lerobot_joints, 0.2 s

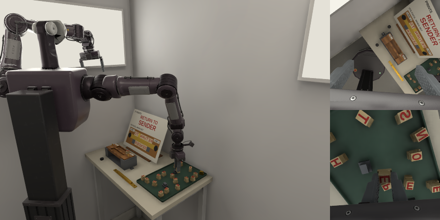R joints 37 96 -92 91 -35 4 -28, 225 -581 62, 0 0 -100, -91 -42 0, 19. L joints 165 0 -131 88 -37 69 -164, 452 -44 612, 13 -9 -99, 9 -99 10, 110. Torso joints 870. Base. Camera -885 -577 738, 96 6 -28, 6 -100 -1
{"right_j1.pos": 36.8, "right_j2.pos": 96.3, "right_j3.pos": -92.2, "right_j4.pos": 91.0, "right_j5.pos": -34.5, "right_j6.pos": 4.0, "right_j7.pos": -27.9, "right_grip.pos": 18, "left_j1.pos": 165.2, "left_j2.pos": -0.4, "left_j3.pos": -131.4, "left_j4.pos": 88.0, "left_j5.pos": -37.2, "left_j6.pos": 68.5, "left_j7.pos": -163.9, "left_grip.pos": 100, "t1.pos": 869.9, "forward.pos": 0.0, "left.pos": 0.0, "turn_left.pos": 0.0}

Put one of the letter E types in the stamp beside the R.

{"right_j1.pos": 47.6, "right_j2.pos": 101.9, "right_j3.pos": -92.8, "right_j4.pos": 101.9, "right_j5.pos": -44.8, "right_j6.pos": -0.5, "right_j7.pos": -18.1, "right_grip.pos": 10, "left_j1.pos": 165.2, "left_j2.pos": -0.3, "left_j3.pos": -131.5, "left_j4.pos": 88.0, "left_j5.pos": -37.2, "left_j6.pos": 68.5, "left_j7.pos": -164.0, "left_grip.pos": 100, "t1.pos": 869.7, "forward.pos": 0.0, "left.pos": 0.0, "turn_left.pos": 0.0}
